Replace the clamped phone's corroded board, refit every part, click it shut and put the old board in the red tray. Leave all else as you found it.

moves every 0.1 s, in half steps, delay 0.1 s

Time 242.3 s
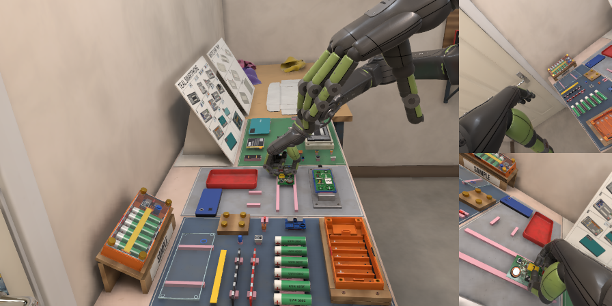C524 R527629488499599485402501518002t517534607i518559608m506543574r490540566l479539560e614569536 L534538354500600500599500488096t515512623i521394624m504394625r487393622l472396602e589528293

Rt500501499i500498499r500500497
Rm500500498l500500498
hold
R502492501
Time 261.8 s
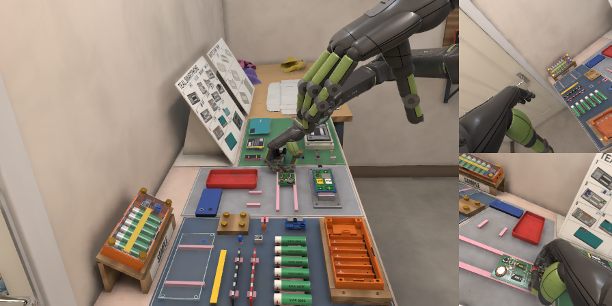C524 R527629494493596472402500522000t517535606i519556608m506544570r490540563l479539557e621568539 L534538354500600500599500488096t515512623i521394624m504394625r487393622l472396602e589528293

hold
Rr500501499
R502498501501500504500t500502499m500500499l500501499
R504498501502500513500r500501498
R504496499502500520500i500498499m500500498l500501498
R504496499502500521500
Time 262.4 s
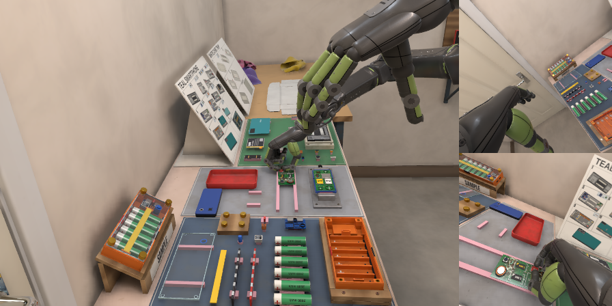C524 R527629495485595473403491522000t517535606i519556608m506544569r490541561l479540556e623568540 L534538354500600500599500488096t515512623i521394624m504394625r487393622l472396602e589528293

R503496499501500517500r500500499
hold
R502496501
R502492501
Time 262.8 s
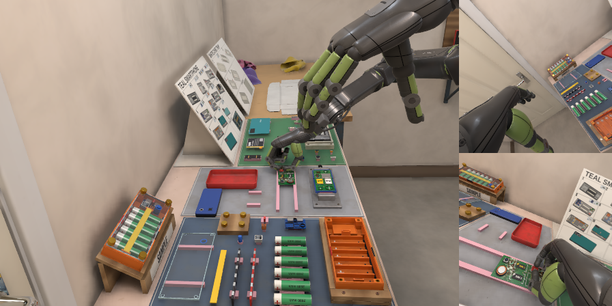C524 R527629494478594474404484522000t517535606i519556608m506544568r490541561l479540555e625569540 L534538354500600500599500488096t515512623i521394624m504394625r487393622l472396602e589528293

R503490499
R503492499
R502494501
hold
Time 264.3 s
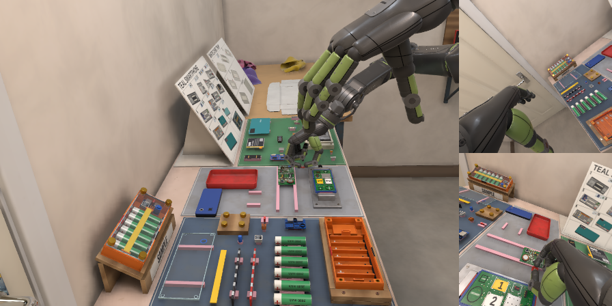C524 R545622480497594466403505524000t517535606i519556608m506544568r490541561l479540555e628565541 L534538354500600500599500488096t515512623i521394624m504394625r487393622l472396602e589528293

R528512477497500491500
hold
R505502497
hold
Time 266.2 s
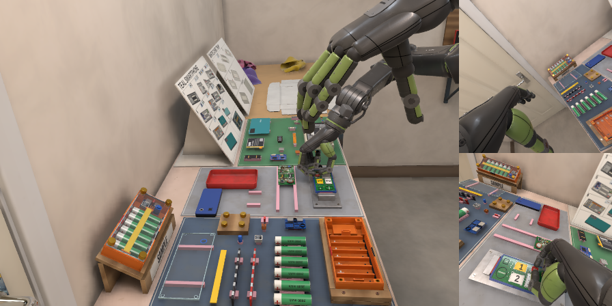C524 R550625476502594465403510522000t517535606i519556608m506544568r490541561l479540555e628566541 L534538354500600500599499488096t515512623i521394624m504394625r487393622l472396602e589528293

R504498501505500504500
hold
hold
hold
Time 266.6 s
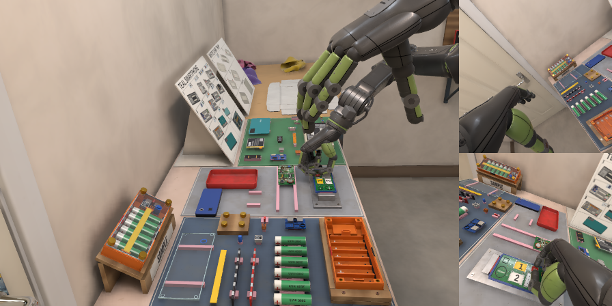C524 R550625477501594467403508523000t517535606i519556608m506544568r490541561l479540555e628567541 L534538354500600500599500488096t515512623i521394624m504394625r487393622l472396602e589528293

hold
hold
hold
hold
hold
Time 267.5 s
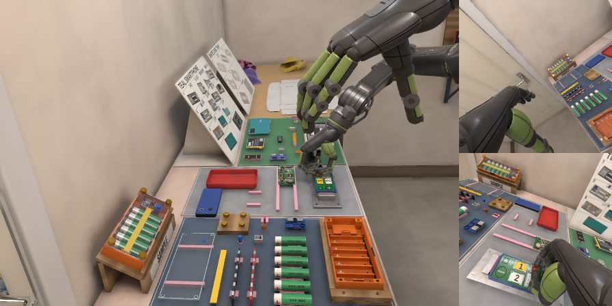C524 R550625477501594467403508523000t517535606i519556608m506544568r490541561l479540555e628567541 L534538354500600500599500488096t515512623i521394624m504394625r487393622l472396602e589528293

Rt500496500i499506500
Rt500498500m500500501r500500501l500500501
hold
Rt500501500m500500502r500500502l500500502
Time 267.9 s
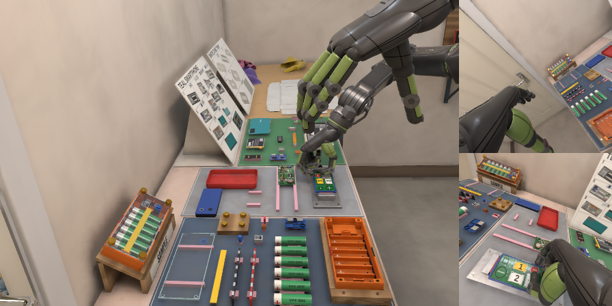C524 R550625477501594467403508523007t517531606i518562608m506544569r490541561l478540555e628567541 L534538354500600500599500488096t515512623i521394624m504394625r487393622l472396602e589528293

R503496499m500500502r500500502
R503488499m500500502
R500486500m500500502r500499501l500499501
Rm500500502r500500502l501499502
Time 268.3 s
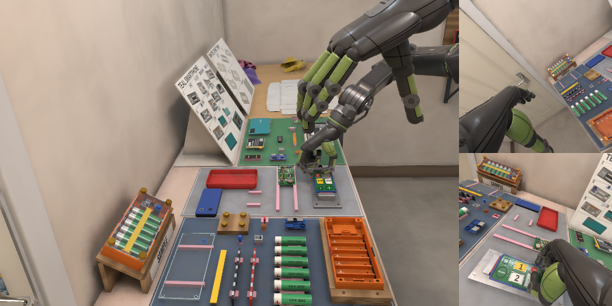C524 R550623477501594467403509523006t517532606i518562608m506544571r490541563l478540557e628566541 L534538354500600500599499488096t515512623i521394624m504394625r487393622l472396602e589528293

Rm500500502r500500502
R503498499m500500502r500500502
Rl500500501
hold
R501496503502500501500i500499500m500500501
R490492518506504502500t500501500
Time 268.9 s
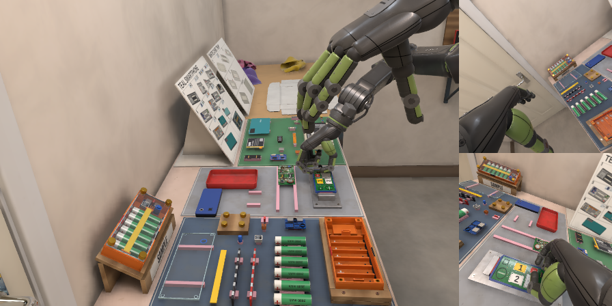C524 R550623477501595467403508523006t517532606i518562608m506543574r490541566l479539559e628566541 L534538354500600500599499488096t515512623i521394624m504394625r487393622l472396602e589528293

R478488537511508504500
R462490561520514504500
R450496578526518504500e478492495
R450506577524518503500e478498495
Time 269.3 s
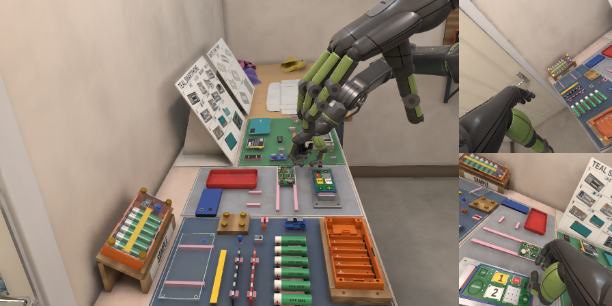C524 R541622490496598481406502533005t517533606i518562608m507543574r490541566l479539559e625565541 L534538354500600500599500488096t515512623i521394624m504394625r487393622l472396602e589528293

R458512566522514505500
R473520544514510502500
R486522523508506502500
R496516507
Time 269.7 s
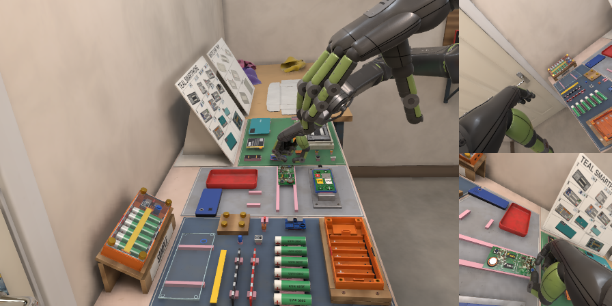C524 R535626500493599491408497540005t517533606i518562608m507543574r490541566l479539559e623566540 L534538354501600500599499488096t515512623i521394624m504394625r487393622l472396602e589528293

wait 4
R502498501
hold
hold
R503502499
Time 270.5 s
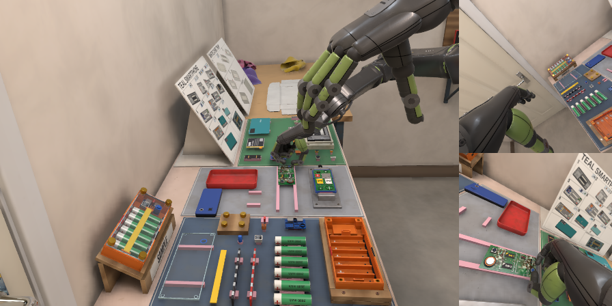C524 R534627501492599492408496540005t517533606i518562608m507543574r490541566l479539559e622567540 L534538354500600500599500488096t515512623i521394624m504394625r487393622l472396602e589528293

R503508499
hold
hold
hold
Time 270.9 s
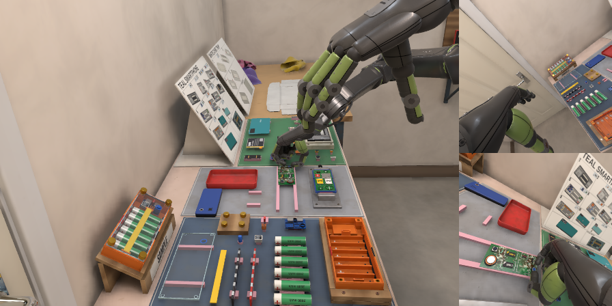C524 R534629501492599492408496540005t517533606i518562608m507543574r490541566l479539559e622568540 L534538354500600500599499488096t515512623i521394624m504394625r487393622l472396602e589528293

Rt500504500i501495500
hold
Ri500495500
Rt500502500i500495500
Ri500495500
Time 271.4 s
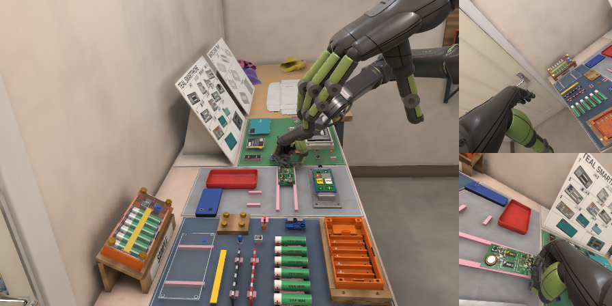C524 R534629501492599492408496540000t517536606i518556609m507543574r490541566l479539559e622568540 L534538354500600500599500488096t515512623i521394624m504394625r487393622l472396602e589528293

Rt500498499i500498498
Rt501500498m500500497r500500498l500500498
Rt501503498i501497498r500500497
Rm500500497l501500497
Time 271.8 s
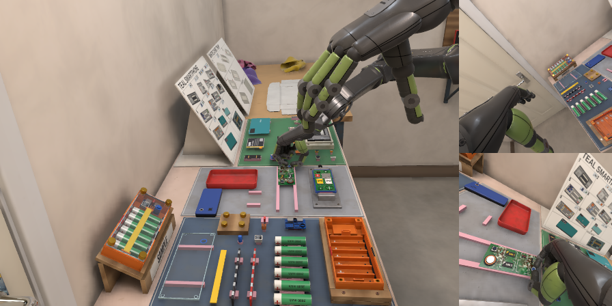C524 R534629501492599492409496540000t518535606i519555607m507543572r490541564l478539558e622568540 L534538354500600500599500488096t515512623i521394624m504394625r487393622l472396602e589528293

Rm500500497r500500497
Rl500501498
Rt500502499
Rm500500499
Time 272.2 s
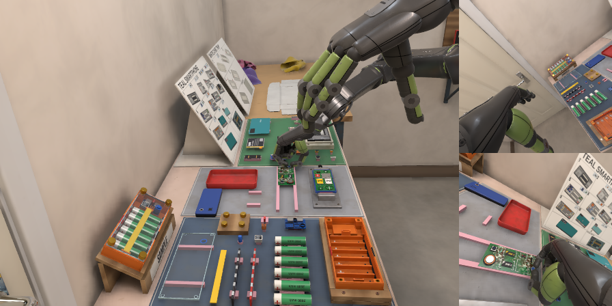C524 R534629501492599492409496540000t518535606i519555608m507543569r490541561l479540555e622568540 L534538354500600500599500488096t515512623i521394624m504394625r487393622l472396602e589528293

hold
hold
hold
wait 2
R500494500
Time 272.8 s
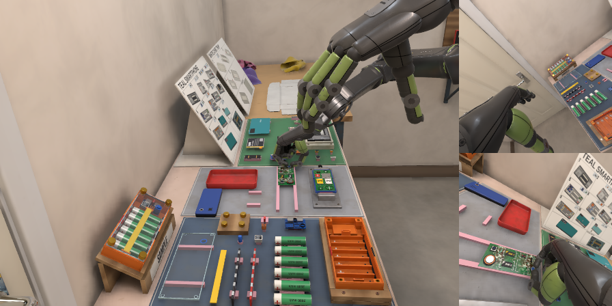C524 R534629501492599492409496540000t518535606i519555608m507543569r490541561l478540555e622568540 L534538354500600500599500488096t515512623i521394624m504394625r487393622l472396602e589528293

R500488500
hold
R503494499
hold
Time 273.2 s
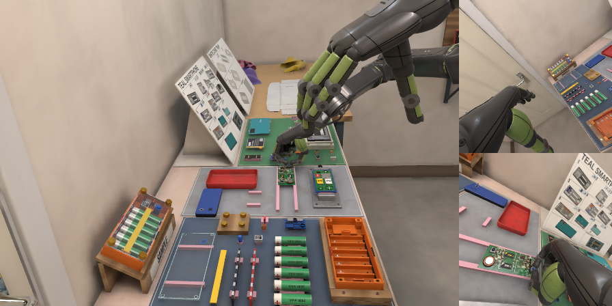C524 R534627501492599492408496540000t518535606i519555608m507543569r490541561l478540555e622567540 L534538354500600500599500488096t515512623i521394624m504394625r487393622l472396602e589528293

hold
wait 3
R516482490502500501500
R532466479504500499500
R555470459506500500500
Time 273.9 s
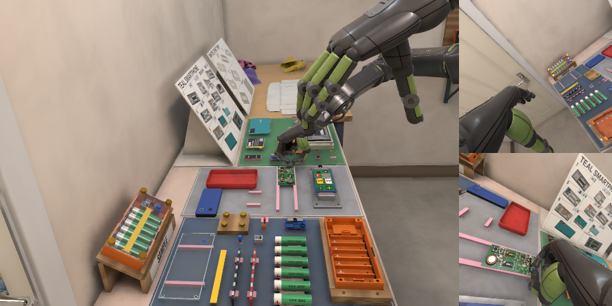C524 R537624499492600494408496540000t518535606i519555608m507543569r490541561l478540555e623566540 L534538354501600500599499488096t515512623i521394624m504394625r487393622l472396602e589528293

R575486442509502499500
R580496441511502499500
R569498448509500499500
R550504461507500498500
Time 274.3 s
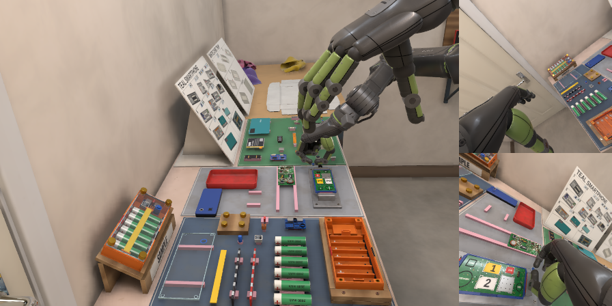C524 R553622487493600501409493540000t518535606i519555608m507543569r490541561l478540555e623568540 L534538354500600500599500488096t515512623i521394624m504394625r487393622l472396602e589528293

R531508476
R514504490
hold
hold
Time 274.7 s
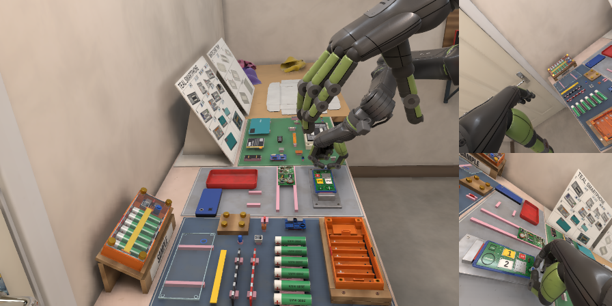C524 R557623484493600502409493540000t518535606i519555608m507543569r490541561l478540555e622569539 L534538354501600500599499488096t515512623i521394624m504394625r487393622l472396602e589528293

hold
R503498499
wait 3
R502500501
R503502499
R503504499
R502504501
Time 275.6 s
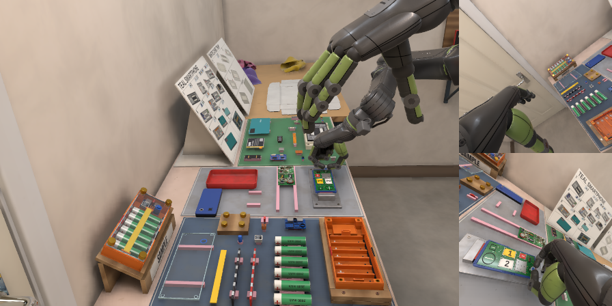C524 R557624484493600502409493540000t518535606i519555608m507543569r490541561l478540555e622570539 L534538354500600500599500488096t515512623i521394624m504394625r487393622l472396602e589528293

R502502501
hold
hold
hold
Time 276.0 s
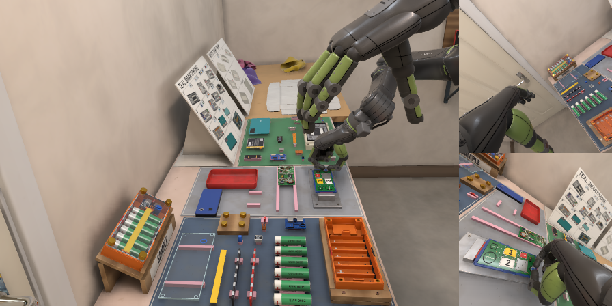C524 R557625484493600502409493540000t518535606i519555608m507543569r490541561l478540555e622570539 L534538354500600500599500488096t515512623i521394624m504394625r487393622l472396602e589528293

hold
hold
hold
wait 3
R502500501
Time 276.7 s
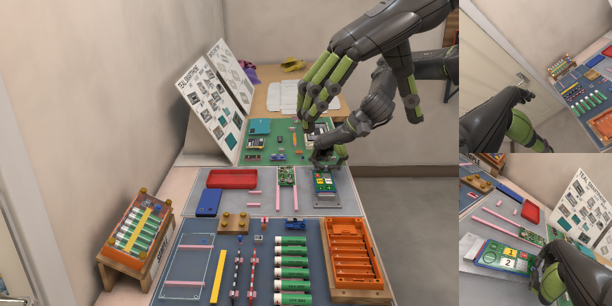C524 R557624484493600502409493540000t518535606i519555608m507543569r490541561l478540555e622570539 L534538354500600500599500488096t515512623i521394624m504394625r487393622l472396602e589528293

hold
hold
hold
hold
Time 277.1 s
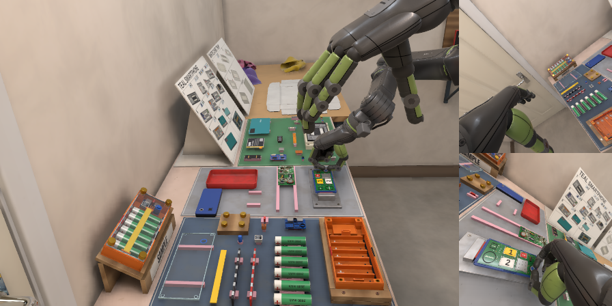C524 R557625484493600502409493540000t518535606i519554608m507543569r490541561l478540555e622570539 L534538354500600500599500488096t515512623i521394624m504394625r487393622l472396602e589528293

hold
hold
R503500499
hold
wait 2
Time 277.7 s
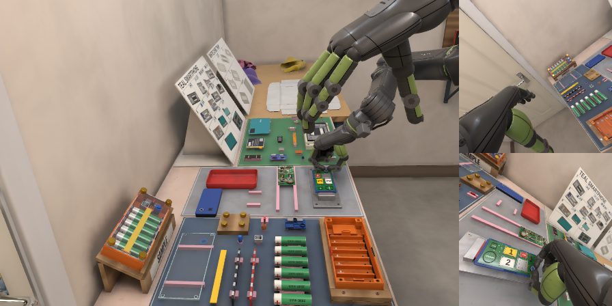C524 R557625484493600502409493540000t518535606i519554608m507543569r490541561l478540555e622570539 L534538354500600500599500488096t515512623i521394624m504394625r487393622l472396602e589528293

hold
R501498498
R501498496498500499500
R501498496496500501500
R503500499491500501500
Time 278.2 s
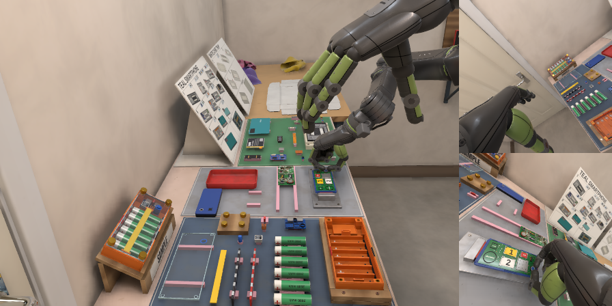C524 R557625483493600501409494541000t517535606i519555608m507543569r490541561l478540555e622570539 L534538354500600500599499488096t515512623i521394624m504394625r487393622l472396602e589528293

R504500501489500501500
hold
hold
hold
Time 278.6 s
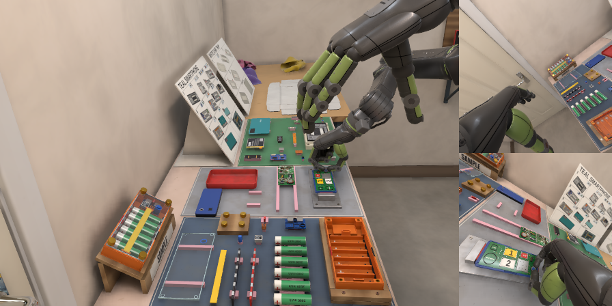C524 R557625483493600496409495541000t517535606i519555608m507543569r490541561l478540555e624569540 L534538354500600500599500488096t515512623i521394624m504394625r487393622l472396602e589528293

Rt501501499i500499499
Rt500501500i500500501
Rt500498500i500502500
Rt500495500i500504500
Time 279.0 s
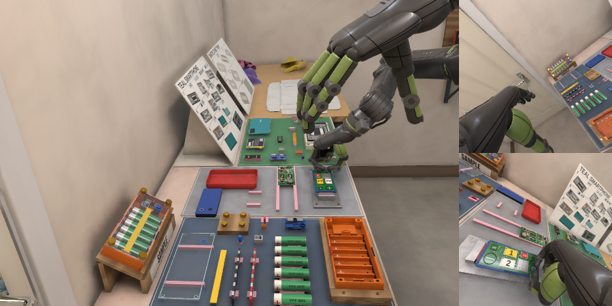C524 R557625483493600496409495541000t518535606i519555608m507543569r490541561l478540555e624569540 L534538354501600500599499488096t515512623i521394624m504394625r487393622l472396602e589528293

Rt500496500
Rt500499500
Ri499503500m500500501r500500501l500500501
hold
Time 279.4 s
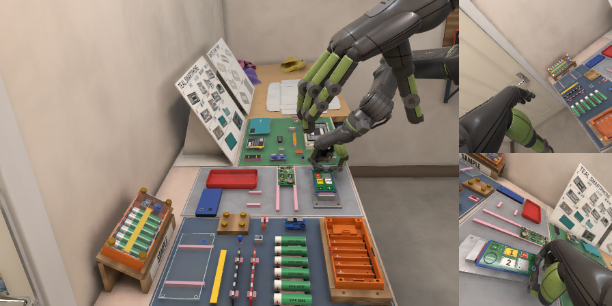C524 R557625483493600496409495541004t518532606i519559608m507543569r490541561l478540555e624569540 L534538354500600500599500488096t515512623i521394624m504394625r487393622l472396602e589528293

R500494500t500501500
R500488500i500501500
R502486501m500500502r500500501l500499501
Rm500500503r500500502l501499502
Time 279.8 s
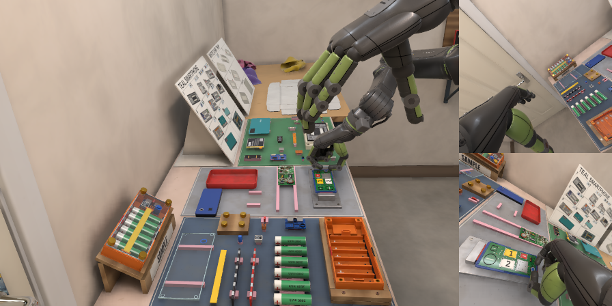C524 R557624483493600496409495541004t518533606i518561608m507543570r490541562l478540556e624569540 L534538354500600500599499488096t515512623i521394624m504394625r487393622l472396602e589528293

Rm500500504l501499503
Rr500500502
Rr500500502
R490494497499502502500
R473490493498504499500
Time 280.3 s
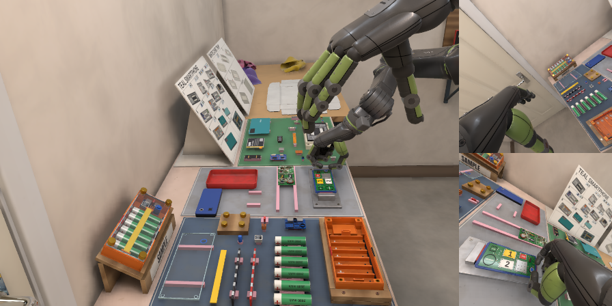C524 R557623483493600496409495541004t518533606i518561608m507543574r490541565l479539559e624568540 L534538354500600500599500488096t515512623i521394624m504394625r487393622l472396602e589528293

R447490489498508499500
R421494483498512499500e426512468
R414502481498514499500
R423512484499512497500
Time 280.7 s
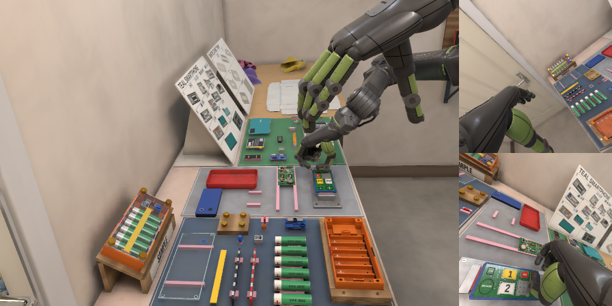C524 R543622480493600495412497547004t518533606i518561608m507543574r490541566l479539559e610571534 L534538354500600500599500488096t515512623i521394624m504394625r487393622l472396602e589528293

R445520489498508499500
R468522494499504502500
R488518498
hold
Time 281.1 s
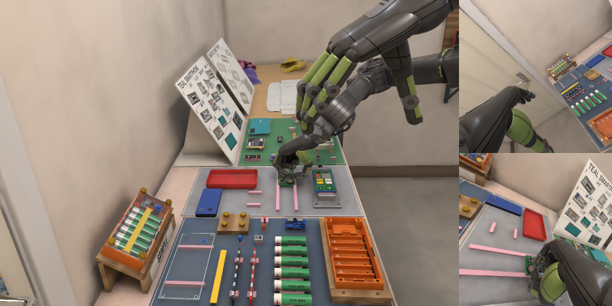C524 R532626478494600494415498552004t518533606i518561608m507543574r490541566l479539559e604574530 L534538354501600500599499488096t515512623i521394624m504394625r487393622l472396602e589528292

hold
hold
hold
hold
hold
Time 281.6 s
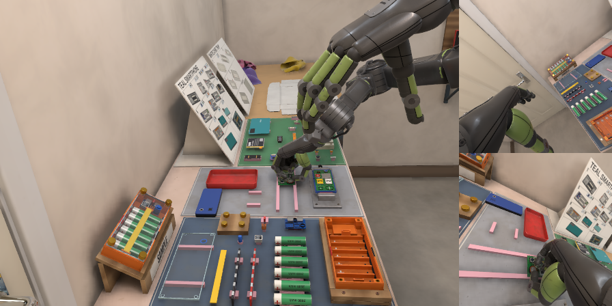C524 R532627478493600494415497552004t518533606i518561608m507543574r490541566l479539559e603575529 L534538354500600500599500488096t515512623i521394624m504394625r487393622l472396602e589528293

hold
R502502501
R503506499
hold
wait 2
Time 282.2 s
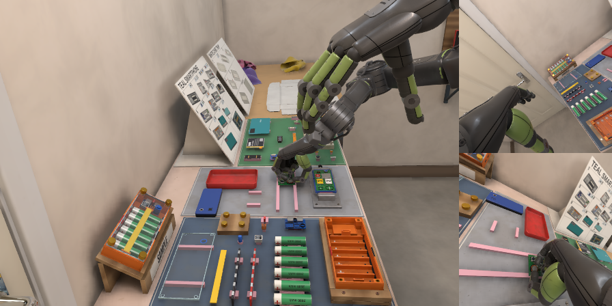C524 R532628478494600494415498552004t518533606i518561608m507543574r490541566l479539559e603575529 L534538354500600500599500488096t515512623i521394624m504394625r487393622l472396602e589528293

Rt500504501i500495500
hold
Rt500504500i500495499
Rt500499499i500499499
Rt500500498i501497498m500500499r500500499l500500499
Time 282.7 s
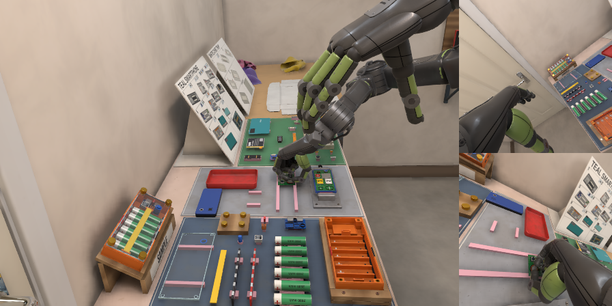C524 R532628478493600494415497552000t518536607i518558609m507543574r490541566l479539559e603575529 L534538354500600500599500488096t515512623i521394624m504394625r487393622l472396602e589528293

Rm500500497r500500497l500500498
Rl500500497
Rt500502499m500500497r500500497
Rm500500497l500501498
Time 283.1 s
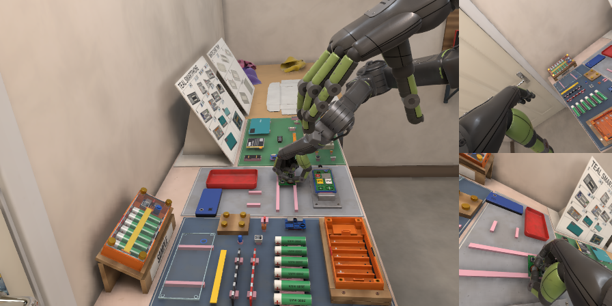C524 R532628478494600494415497552001t517534606i519557608m507543571r491540563l479539557e603575529 L534538354500600500599500488096t515512623i521394624m504394625r487393622l472396602e589528293

Rr499501498
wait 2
R502492501
R502486501
hold
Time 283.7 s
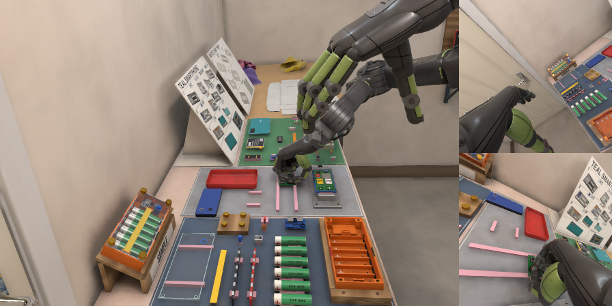C524 R532628478494600494415497552001t517534606i519557608m507543568r490541561l478540556e603575529 L534538354500600500599500488096t515512623i521394624m504394625r487393622l472396602e589528293

hold
hold
hold
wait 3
R516482490
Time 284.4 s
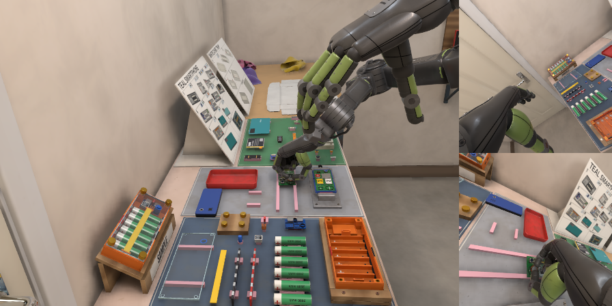C524 R532627478493600494415497552001t517534606i519557608m507543568r490541561l478540556e603574529 L534538354500600500599500488096t515512623i521394624m504394625r487393622l472396602e589528293

R533468477503500499500
R555472459506500500500
R573486443508502501500
R576496440508502501500e467512473
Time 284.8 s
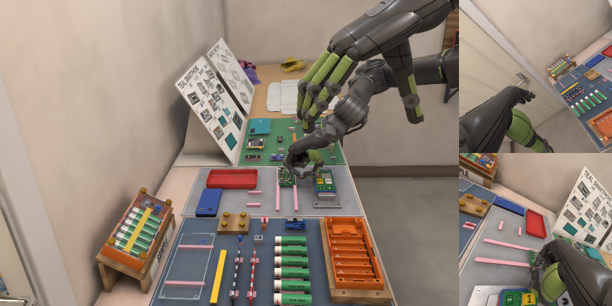C524 R543622470493600498415496552001t517534606i519557608m507543568r490541561l478540556e601575527 L534538354500600500599500488096t515512623i521394624m504394625r487393622l472396602e589528293

R567500448506502500500e461500471
R549502463504500499500e466488476
R530506478503500499500e474486483
R515504492
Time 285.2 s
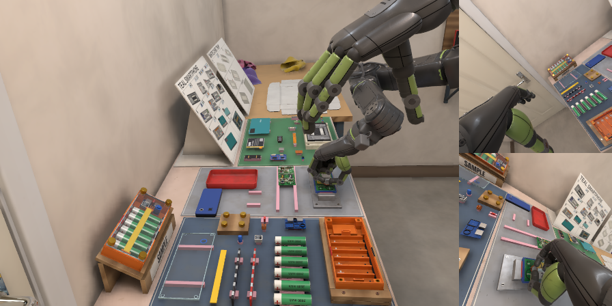C524 R554623461493600502415493553001t517534606i519557608m507543568r490541561l478540556e594574522 L534538353501600500599499488096t515512623i521394624m504394625r487393622l472396602e589528293

R507500498501500498500t501502499l501500499
hold
hold
hold
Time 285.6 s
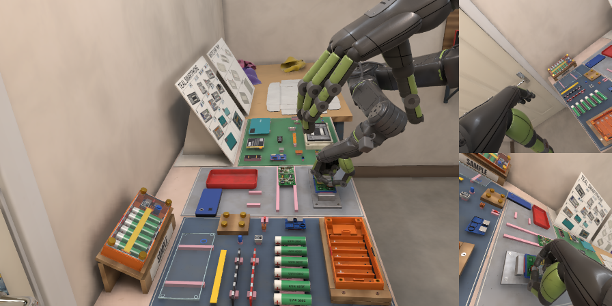C524 R554623461494600502415494553001t518534606i519557608m507543568r490541561l479540555e593574522 L534538354500600500599500488096t515512623i521394624m504394625r487393622l472396602e589528293

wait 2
R501500503
R501502503e496488499
R502504501e492484498
R500504500e493486496
